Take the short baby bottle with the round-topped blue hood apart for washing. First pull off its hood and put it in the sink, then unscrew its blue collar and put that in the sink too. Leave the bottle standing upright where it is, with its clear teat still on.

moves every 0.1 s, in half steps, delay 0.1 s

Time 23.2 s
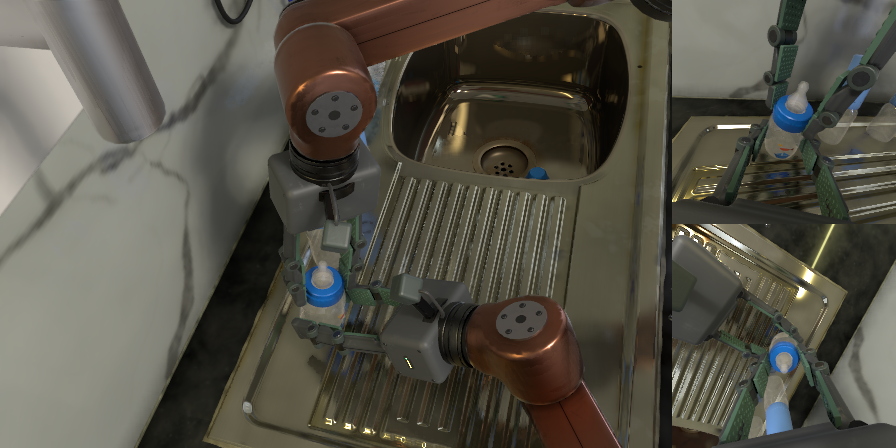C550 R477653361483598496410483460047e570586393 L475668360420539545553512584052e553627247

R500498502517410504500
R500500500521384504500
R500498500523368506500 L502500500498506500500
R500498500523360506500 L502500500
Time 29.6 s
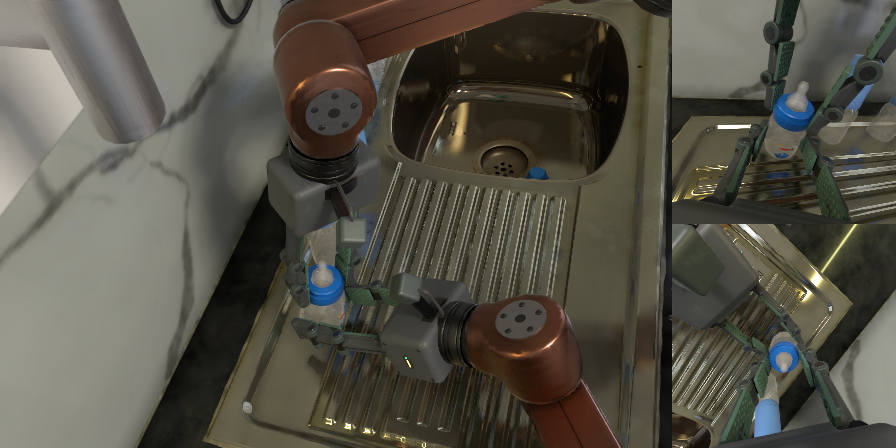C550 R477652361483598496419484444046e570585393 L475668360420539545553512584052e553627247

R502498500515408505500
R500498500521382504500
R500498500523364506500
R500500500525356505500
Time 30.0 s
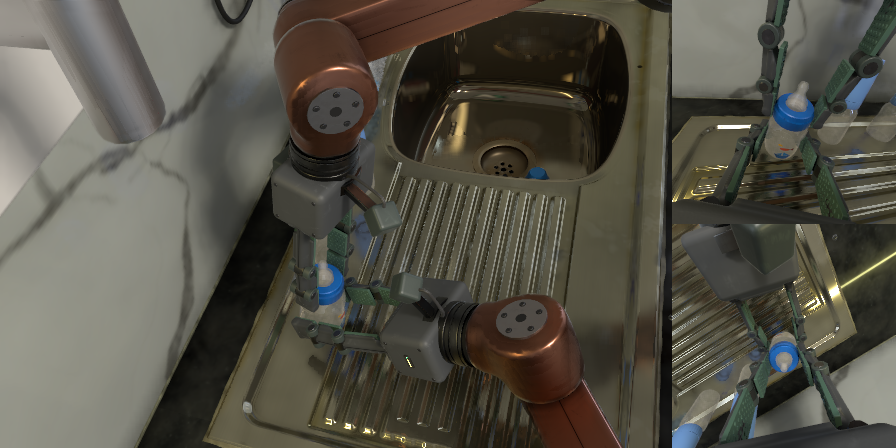C550 R477652361483598496446487417046e570584394 L475668360420539545553512584052e553627247

R500500500525352505500
R500498500525352505500
R500498500525352505500
R502498500525352507500
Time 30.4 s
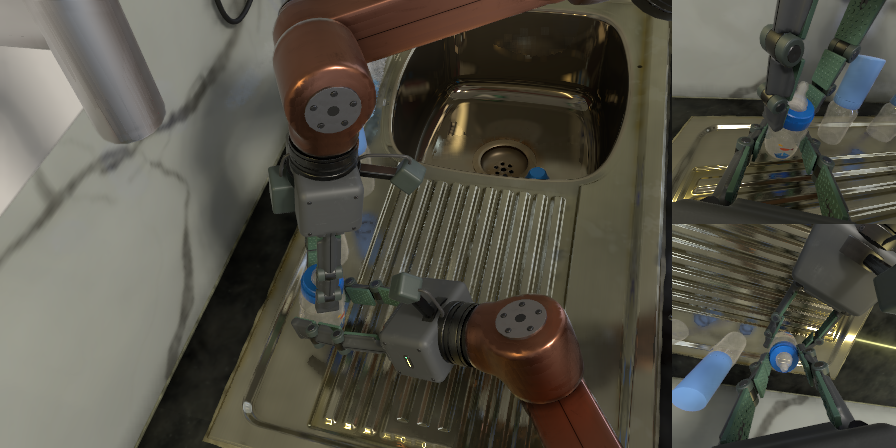C550 R477652361483599496520499402046e570585393 L475668360420539545553512584052e553627247

R502498500525352507500
R502498500525350507500
R500498500525350505500
R500496498527350505500
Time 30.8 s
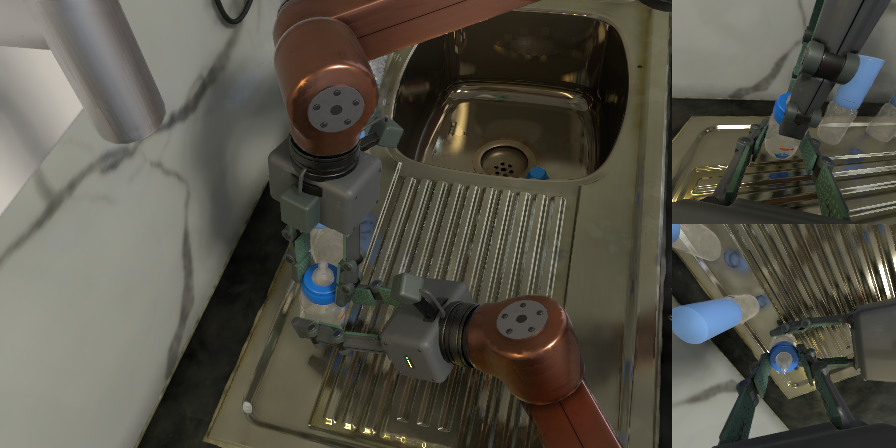C550 R477652362483598496588513455046e570584394 L475668360419538545553512584052e554627247

R500496498527352505500
R502494500525352507500 L502500500500500500500
R502494500525352507500
R502494500525350507500
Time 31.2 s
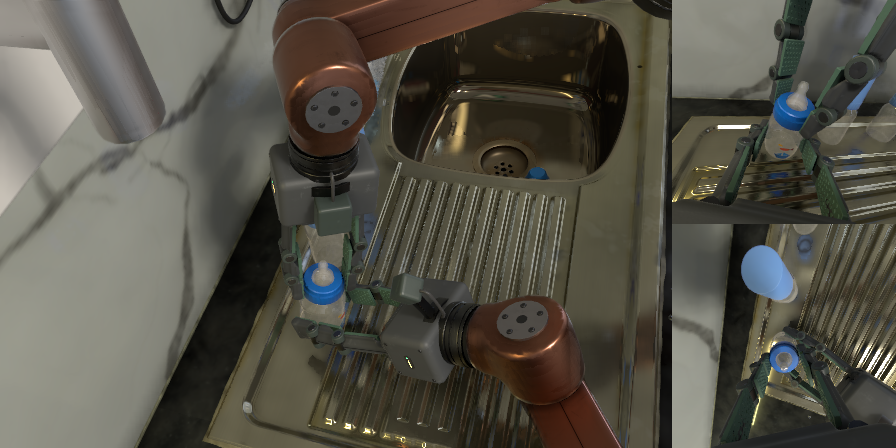C550 R477652361483599496593517533046e570585393 L475668360419538545553512584052e554628247

R500494500525350505500
R500494500525354505500 L500502500
R500494500523370506500
R500492500519390504500
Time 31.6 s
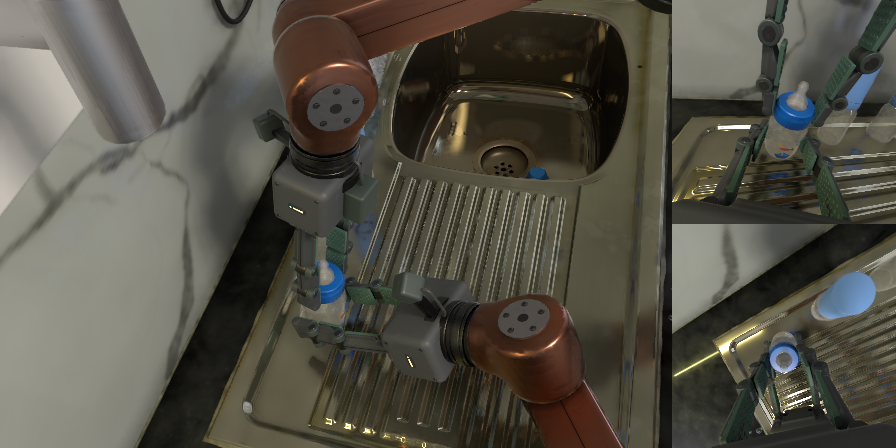C550 R477651361483599496550512586046e570584394 L475668360419538545553513584052e554628247

R500496502512426503500
hold
R502500500
hold
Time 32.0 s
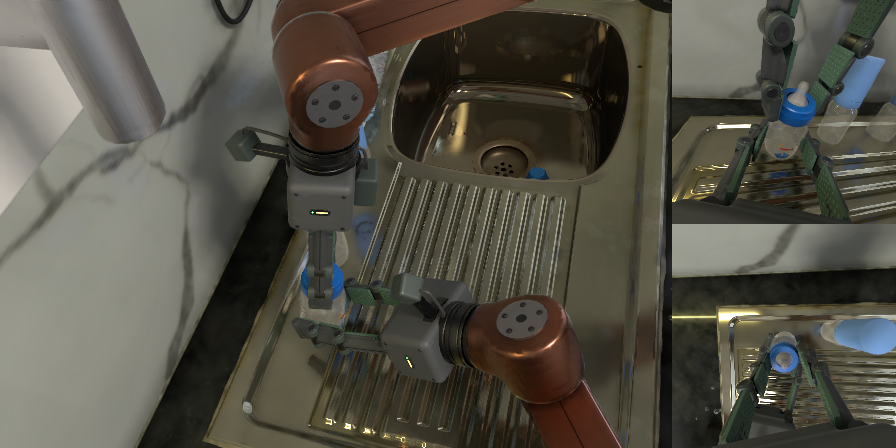C550 R477651361483598496503504600046e570583394 L475668360420539545553512584052e553628247

hold
hold
R502492500
R502484500
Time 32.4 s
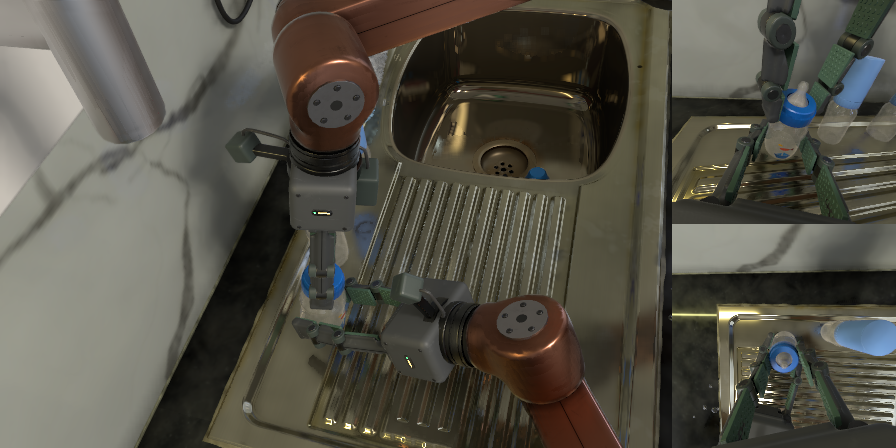C550 R477651361483598496502504600046e570583394 L475668360419539545553512584052e554627247

R504474502
R506468501
R508458503
R510450503
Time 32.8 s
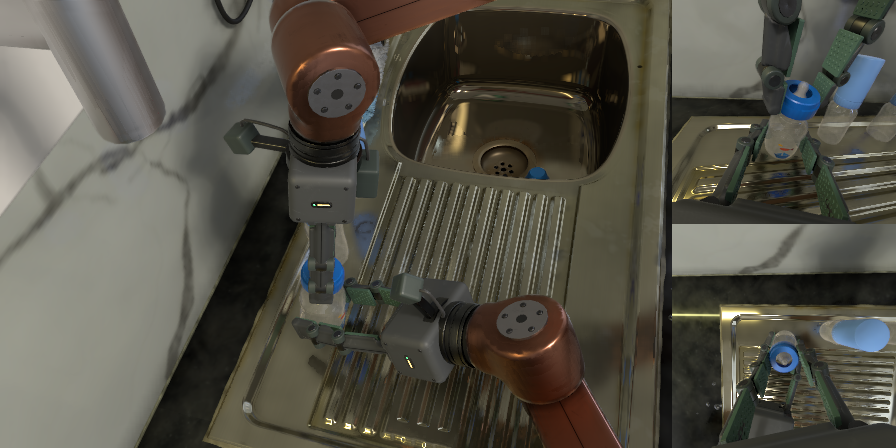C550 R477647361483598496502504600046e570580396 L475668360419539545553512584052e554628247

R510450503
R510454503
R506470501
hold
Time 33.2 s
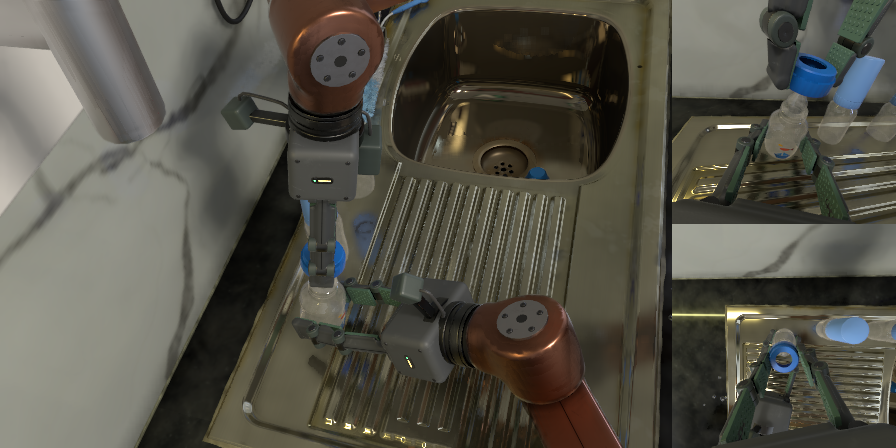C550 R479641362483598496502504600046e570574399 L475668360419539545553512584052e554627247

hold
R502498500
hold
hold
R509500513e503478528
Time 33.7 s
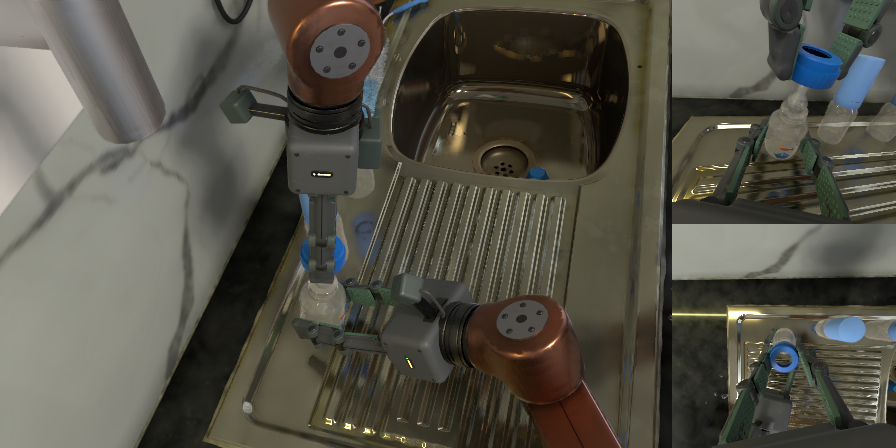C550 R479639362483598496502504600046e570573399 L475668360419539545553512584052e554628247

R521504530500502498500e508460554
R540508558500506498500e512436595
R559512584498510496500e521434628
R575512605497512494500e533432645
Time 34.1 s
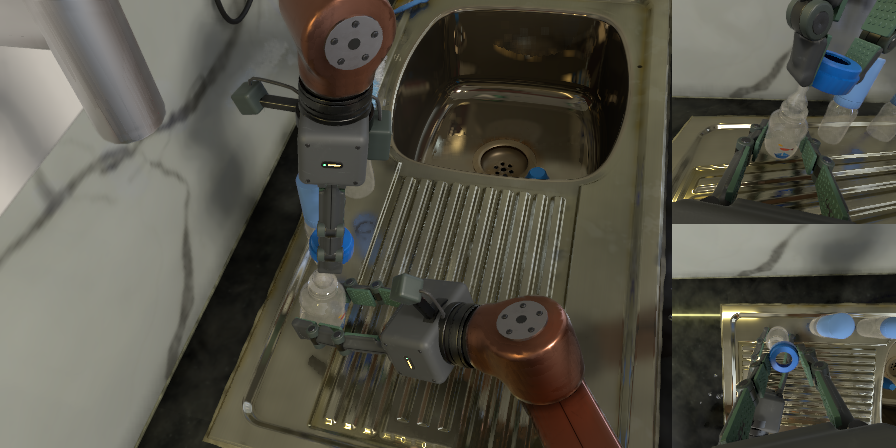C550 R482639367483599497503504600046e570568406 L475668360420539545553512584052e553628247

R586514616497514494500 L500500500
R591516621497514494500 L492504499502500496500
R593518623497514492500 L483508496501500492500
R591520625497514492500 L475510495503500488500e486480501
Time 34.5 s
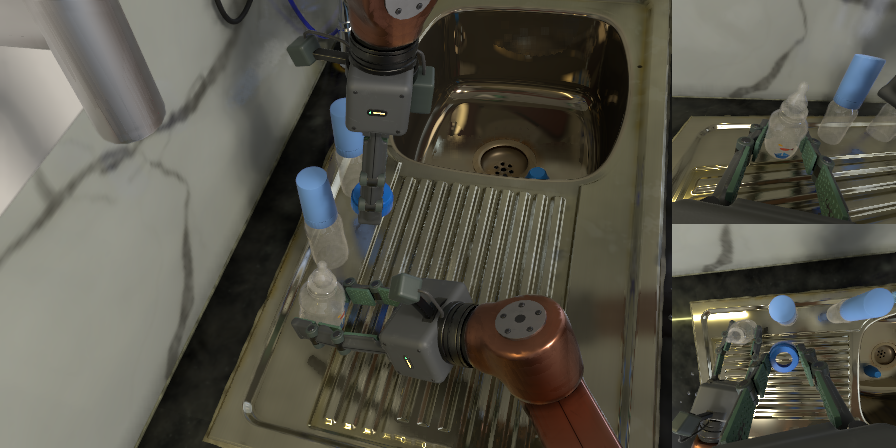C550 R494642385484599497511505599046e576558428 L475669360420539545553512584052e554627247

R591518625499514492500e562472614 L469512495502500484500
R591520625499514492500e567472606 L469512493502500484500
R591518625499514492500 L469512493504500481500
R591518625499514492500 L471512491504500483500
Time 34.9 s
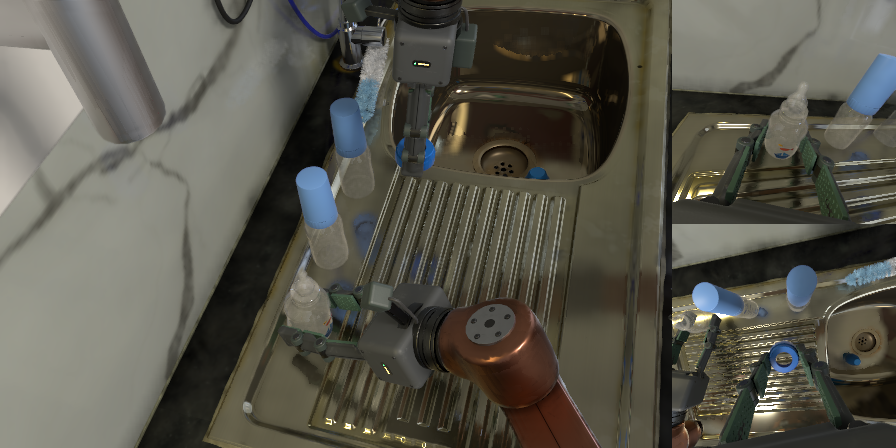C550 R508645404487599497519506598046e585553448 L470670359423545546554506584052e552624247

R589520624497514492500 L473512493502500484500
R587526620497514494500 L479508496
R582532612499516494500e572500577 L488504497501500494520
R575542603499516494500e563506564
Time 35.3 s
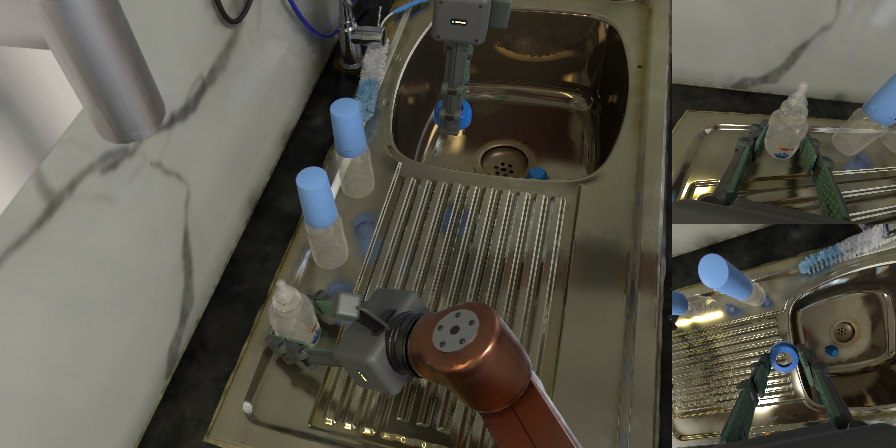C550 R521648423490599496526506596046e597551464 L466672358427550547554501584052e550621248

R568552594499516494500e554510553
R559564582499514492500
R552576573499514494500 L502498498500500500509
R545588562499514494500 L511490493
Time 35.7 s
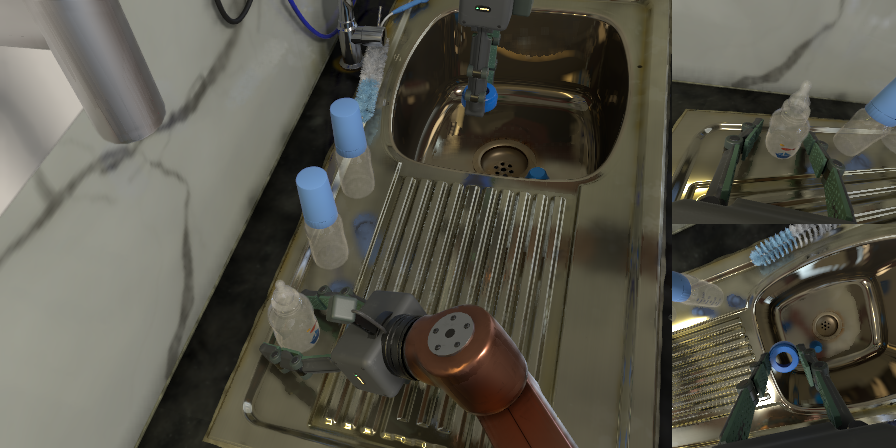C550 R531656438493600496534506594046e606552473 L466673358427550547554500584073e550621248

R540598552497514494500 L522482484
R530610539498514496500 L542470474
R523620532498514496500e485560508 L557460464500500500505
R516634520500514496500 L572450454
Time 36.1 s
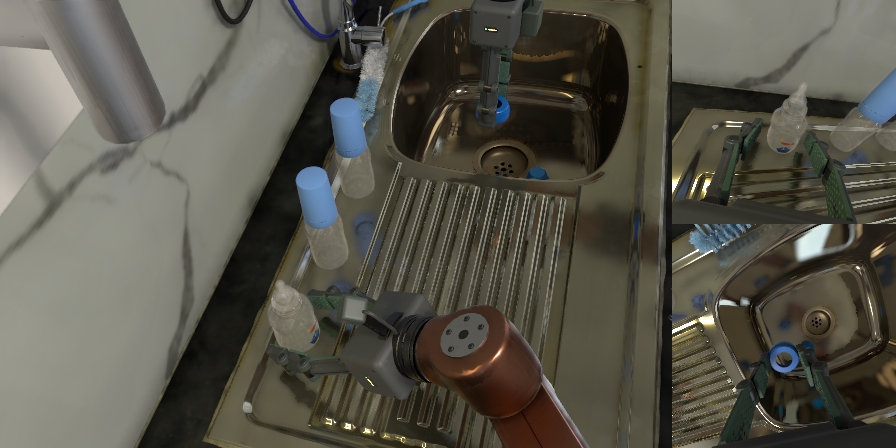C550 R537672446496600496541506591046e608560478 L469670355427550547554500584074e551619245

R509642511500514496500 L579444448500500500503e529454433
R505648506500512496500 L570450453e528454441
R502650502500510498500 L557460464
R502646502 L536476478
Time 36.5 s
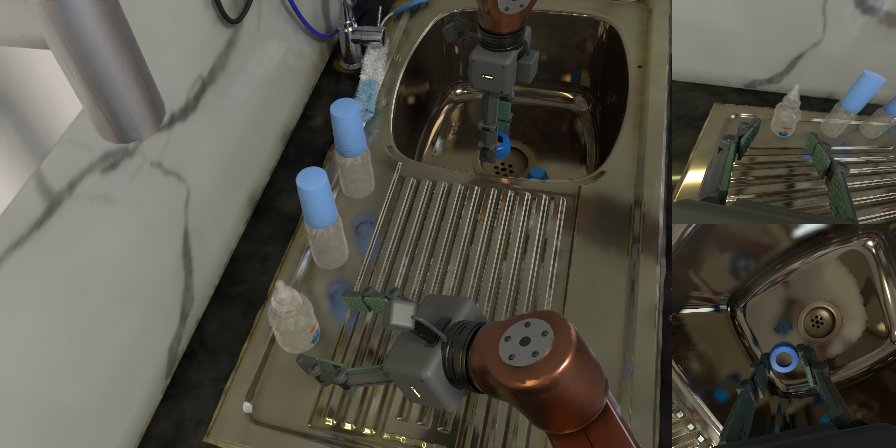C550 R538694448499600496548505588046e603571477 L481662348427550547554500584080e555613235

R500638500
R500612498
R500586498
R500560498
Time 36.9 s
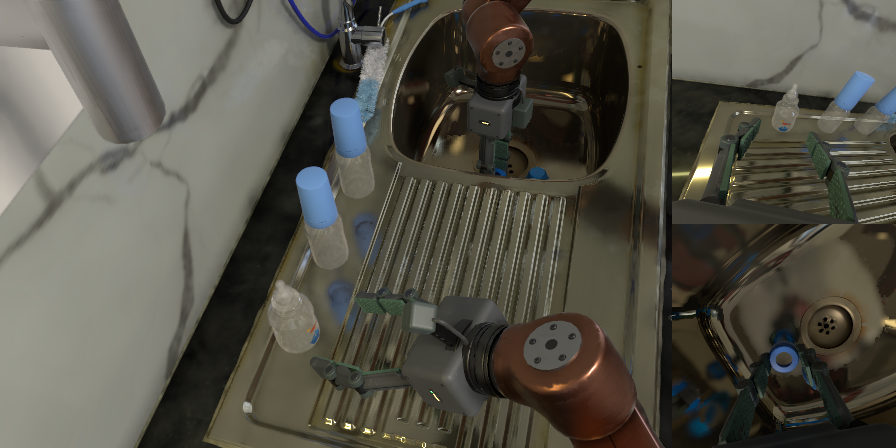C550 R538713448499600495550504587046e598587474 L484660346427550547554500584080e557611232

R502542500
R500526500
hold
hold
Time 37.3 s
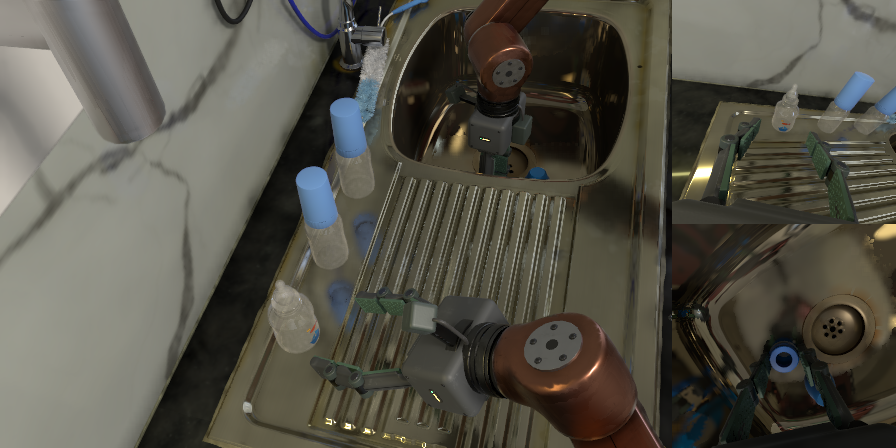C550 R538721448499600496550505587046e597594473 L484660346427550547554500584080e557610232

hold
hold
R500500500500500500508
hold
R500498500500500500515
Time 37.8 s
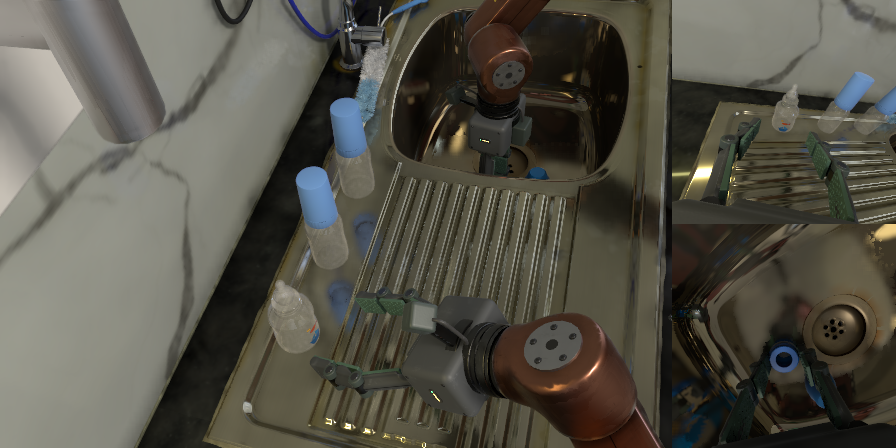C550 R538722448498600496550505587046e597594472 L484660346427550547554500584080e557610232

hold
hold
hold
R502500500
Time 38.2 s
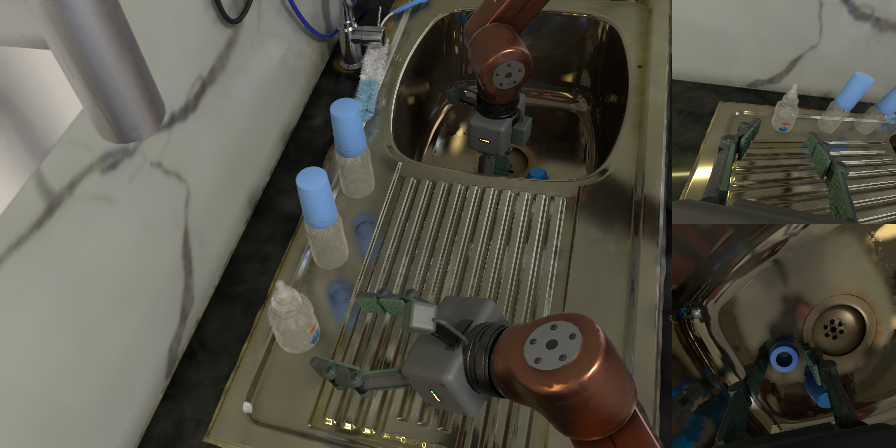C550 R538721448498600496550505587061e597594472 L484660346427550547554500584080e557610232

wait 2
R500484500
R500466500
R500430500
R502402500e516420516
R502376500
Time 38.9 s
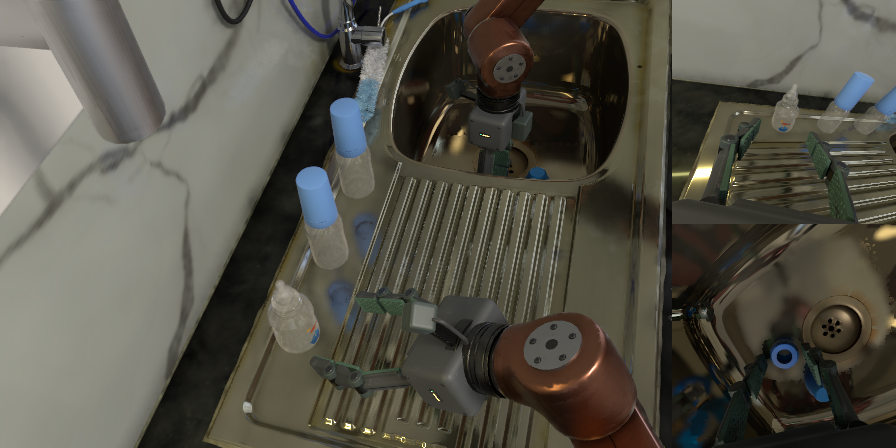C550 R538717448498600496550505587062e598591473 L484660346427550547554500584080e557610232

R502362498
R503354494
R503350490500500500509e533400513 Le500500500
R507350485e537400508
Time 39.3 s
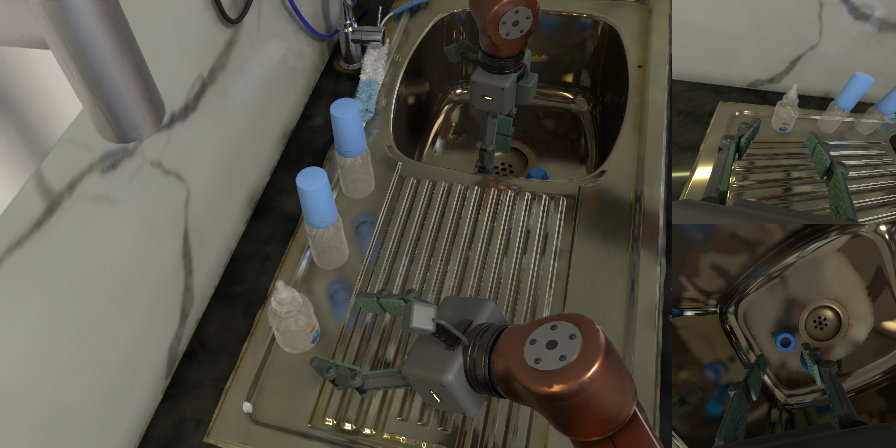C550 R538698448498600496550505587062e602576477 L484660346427550547554500584080e557611232

R508350481500500498515e537406504
R510356477e536416502
R508366477500500498503e534426500
R508392479e526442497
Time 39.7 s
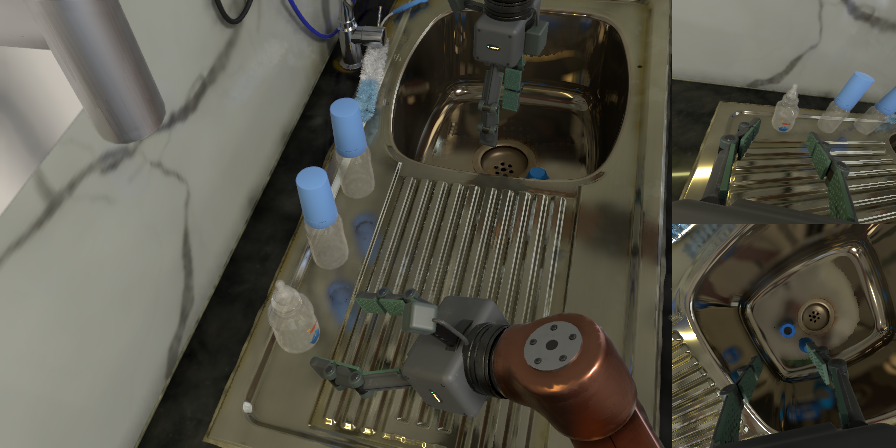C550 R539674445498600496550505587078e608561478 L484660346427550547554500584080e557611232

R506422483e520458498
R505454489e510476497
hold
hold
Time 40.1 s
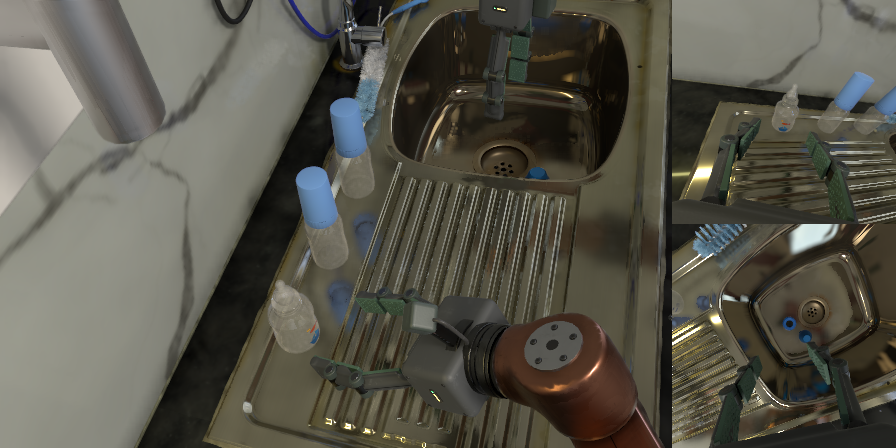C550 R540661443498600496550505587079e611553478 L484660346427550547554500584080e557611232

hold
hold
hold
hold
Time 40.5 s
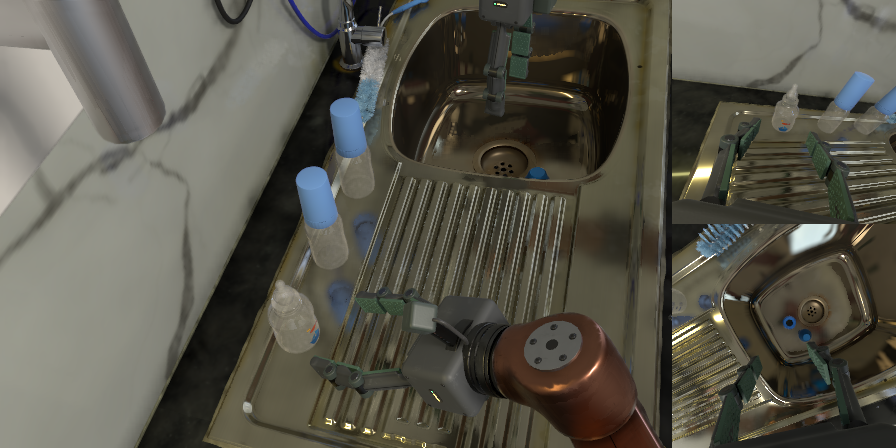C550 R540659442498600496550505587079e611552478 L484660346427550547554500584080e557611232

hold
hold
hold
hold
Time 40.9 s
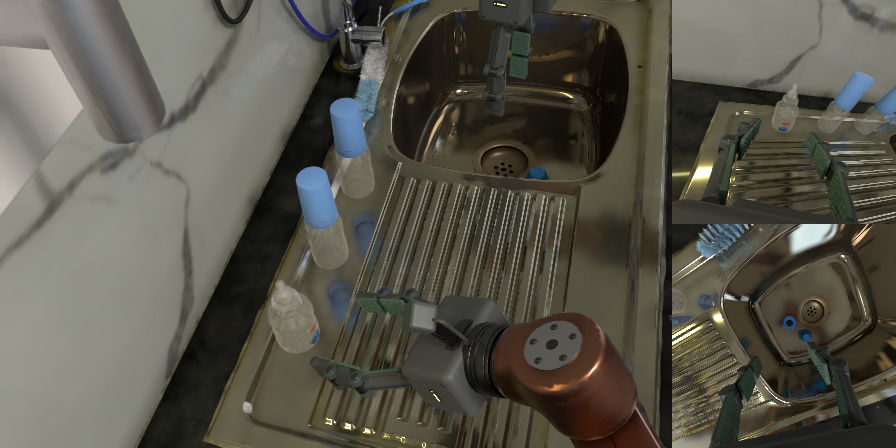C550 R540659442498600496550505587079e611552478 L484660346427550547554500584080e557611232

hold
hold
hold
hold
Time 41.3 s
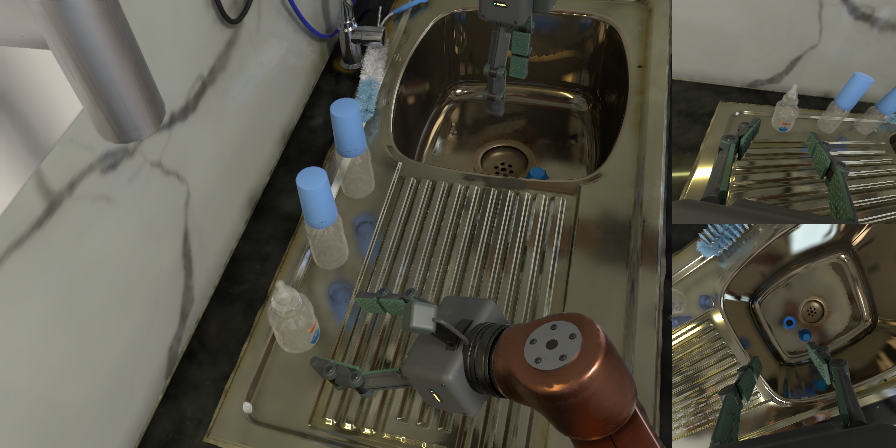C550 R540659442498600496550505587079e611552478 L484660346427550547554500584080e557611232

done
